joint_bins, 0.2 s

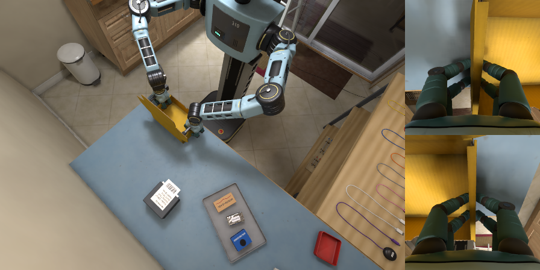R joints 92 28 -114 90 -88 67 -28, 483 -109 50, 0 0 -100, -1 -100 0, 2, tips 19 -9 130, 19 10 130, -19 10 130, -19 -9 130. L joints 94 29 -120 90 -85 58 -32, 484 117 28, 0 -7 -100, 0 -100 7, 3, tips 19 11 128, 19 -8 127, -19 -8 127, -19 11 128. Torso joints 724. Base. Camera 778 395 963, -31 -23 -93, -66 75 3

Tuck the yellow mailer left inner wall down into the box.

128 125 128 125 129 129 128 1 128 128 128 128 127 127 128 128 128 128 128 128 127 129 128 127 129 127 126 0 128 128 128 128 128 128 128 128 128 128 128 128 128 135 142 128
